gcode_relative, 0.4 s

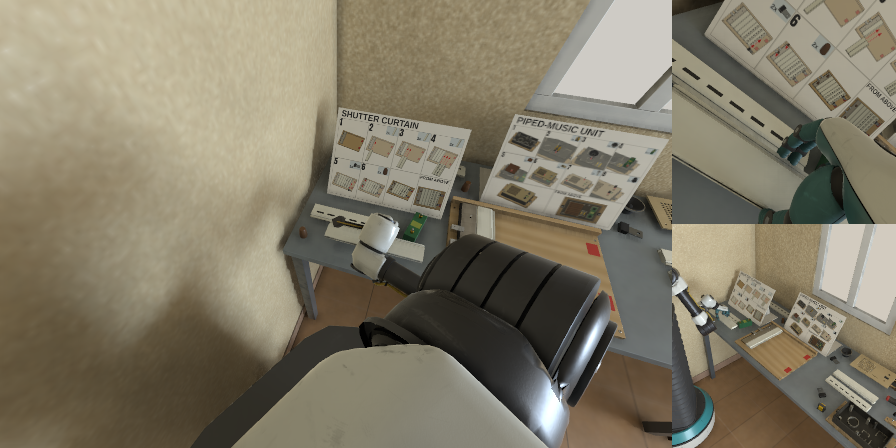R 296 -433 848, 0 0 -100, 51 -86 0, 54, tips 15 13 124, 23 82 125, 6 82 125, -10 42 56, -22 41 51. Base. Head -42 54. Camera 44 -54 1542, 44 -39 -81, -67 -74 0

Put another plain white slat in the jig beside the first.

G91 G1 X-16.4 Y-3.6 Z19.9 A-0.6 B-0.7 C-8.9 S38.8
M100 (ring) 0.4 1.7 -0.8
